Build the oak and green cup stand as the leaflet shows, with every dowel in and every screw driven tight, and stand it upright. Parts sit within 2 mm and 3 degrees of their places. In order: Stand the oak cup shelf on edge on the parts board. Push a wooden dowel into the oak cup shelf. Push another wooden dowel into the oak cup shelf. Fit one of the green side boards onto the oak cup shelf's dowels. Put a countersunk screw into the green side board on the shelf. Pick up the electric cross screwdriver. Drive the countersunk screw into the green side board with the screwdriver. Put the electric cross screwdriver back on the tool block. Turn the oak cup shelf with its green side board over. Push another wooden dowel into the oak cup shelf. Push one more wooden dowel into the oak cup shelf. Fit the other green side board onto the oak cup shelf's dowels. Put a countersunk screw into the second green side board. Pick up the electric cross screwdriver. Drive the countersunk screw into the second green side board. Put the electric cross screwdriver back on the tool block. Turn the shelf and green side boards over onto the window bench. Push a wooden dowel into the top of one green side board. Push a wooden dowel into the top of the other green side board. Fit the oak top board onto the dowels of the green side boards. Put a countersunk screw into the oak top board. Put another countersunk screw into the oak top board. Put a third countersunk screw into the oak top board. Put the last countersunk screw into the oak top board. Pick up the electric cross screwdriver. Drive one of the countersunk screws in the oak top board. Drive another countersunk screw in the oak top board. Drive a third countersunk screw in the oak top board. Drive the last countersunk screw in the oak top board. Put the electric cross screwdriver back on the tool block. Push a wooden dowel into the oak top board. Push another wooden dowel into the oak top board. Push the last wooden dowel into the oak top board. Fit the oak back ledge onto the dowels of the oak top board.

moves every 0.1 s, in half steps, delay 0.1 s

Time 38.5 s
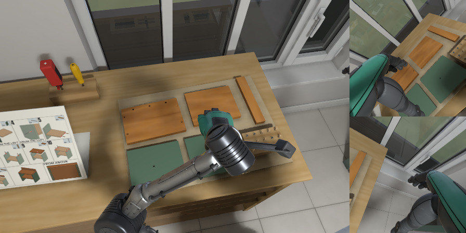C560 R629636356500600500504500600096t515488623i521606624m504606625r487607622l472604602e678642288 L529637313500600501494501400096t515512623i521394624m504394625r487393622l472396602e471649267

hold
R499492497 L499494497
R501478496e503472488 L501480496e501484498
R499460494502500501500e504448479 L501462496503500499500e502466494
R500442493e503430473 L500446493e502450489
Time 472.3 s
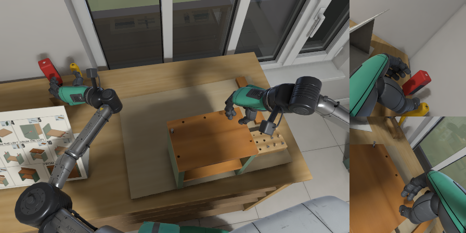C560 R549649337500600501425499566015t515531624i524562626m506562625r490540566l479539559e638635293 L409662383455524586589500546054t515488624i521419626m504418626r487418622l472416610e425650275

R596524510e561514447
R585540508
R573560502
R564576501
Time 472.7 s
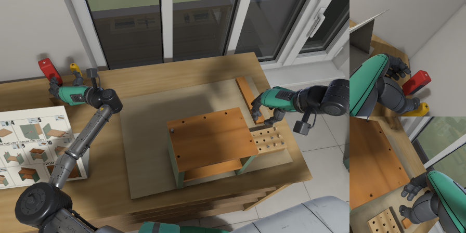C560 R568655339500600500425499566015t515531624i524562626m506562625r490540566l479539559e651638282 L409662383455524586589500546054t515488624i521419626m504418626r487418622l472416610e425650275

R554590497
R548598496
R545604494
R544604495
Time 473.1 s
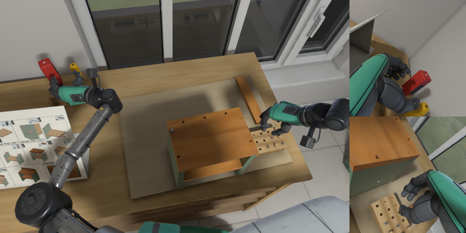C560 R579675339500600500425500566015t515531624i524562626m506562625r490540566l479539559e659645271 L409662383455524586589500546054t515488624i521419626m504418626r487418622l472416610e425650275

R545604496e520516455
R544596495
R528562497
hold
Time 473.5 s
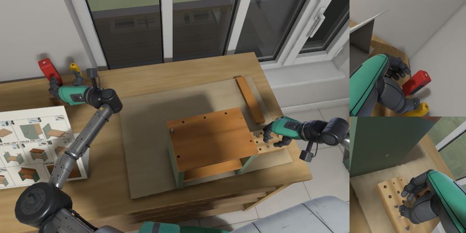C560 R588695338500600500425500566015t515531624i524562626m506562625r490540566l479539559e663650261 L409662383455524586589500546054t515488624i521419626m504418626r487418622l472416610e425650275

R500500500
hold
hold
hold
R500518500
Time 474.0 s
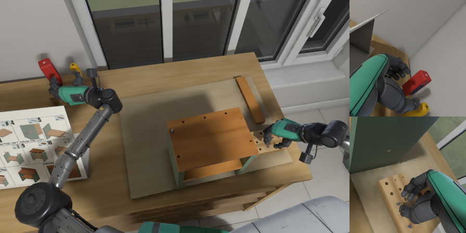C560 R589696338500600500425500566015t515531624i524562626m506562625r490540566l479539559e664650260 L409662383455524586589500546054t515488624i521419626m504418626r487418622l472416610e425650275

R499536502
R500540500
R500530500
R501518498
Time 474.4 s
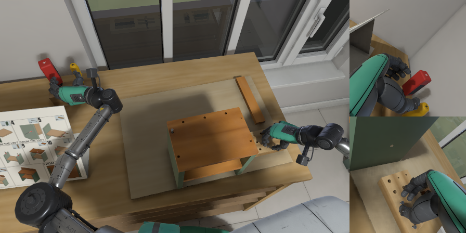C560 R589701338500600500425500566015t515531624i524562626m506562625r490540566l479539559e663652260 L409662383455524586589500546054t515488624i521419626m504418626r487418622l472416610e425650275

hold
hold
R500500500t500502500i500496500m500497500
Rt500504500i500494500m500495500
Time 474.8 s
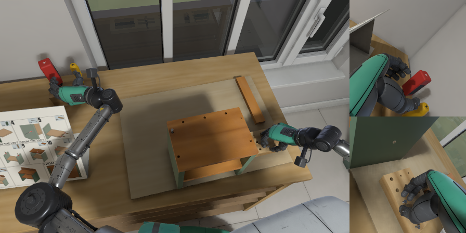C560 R589704338500600500425500566015t515531624i524562626m506562625r490540566l479539559e663653260 L409662383455524586589500546054t515488624i521419626m504418626r487418622l472416610e425650275

Rt500504500i500493500m500495500
Rt500504500i499493499m500495499
Rt500504500i499493499m500495500
Rt500504500m500495500
